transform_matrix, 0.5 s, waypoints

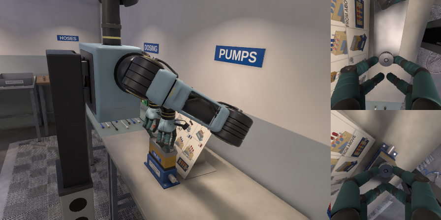R 260 -57 976, 0 0 -100, -80 -60 0, 23, tips 18 -19 130, 19 19 131, -19 5 125, -19 -5 125. L 270 84 978, 0 0 -100, -100 -8 0, 30, tips 20 24 131, 19 -23 131, -19 -10 127, -19 9 127. Base. Camera -144 -723 1410, 48 82 -32, 87 -49 5
right matrix: 0.603 -0.798 -0.004 0.260 -0.798 -0.603 -0.001 -0.057 -0.002 0.004 -1.000 0.976; gripper: 0.023; thumb: 0.018 -0.019 0.130; index: 0.019 0.019 0.131; middle: -0.019 0.005 0.125; ring: -0.019 -0.005 0.125
left matrix: 0.076 -0.997 -0.004 0.270 -0.997 -0.076 0.000 0.084 -0.001 0.004 -1.000 0.978; gripper: 0.030; thumb: 0.020 0.024 0.131; index: 0.019 -0.023 0.131; middle: -0.019 -0.010 0.127; ring: -0.019 0.009 0.127
base: 0.000 0.000 0.000

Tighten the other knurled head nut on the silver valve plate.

right matrix: 0.586 -0.810 -0.002 0.265 -0.810 -0.586 -0.002 -0.065 0.001 0.003 -1.000 0.993; gripper: 0.040; thumb: 0.018 -0.029 0.131; index: 0.019 0.028 0.131; middle: -0.019 0.021 0.130; ring: -0.019 -0.022 0.130
left matrix: 0.075 -0.997 -0.004 0.293 -0.997 -0.075 0.002 0.162 -0.002 0.004 -1.000 0.998; gripper: 0.038; thumb: 0.019 0.026 0.131; index: 0.019 -0.027 0.131; middle: -0.019 -0.025 0.130; ring: -0.019 0.025 0.131
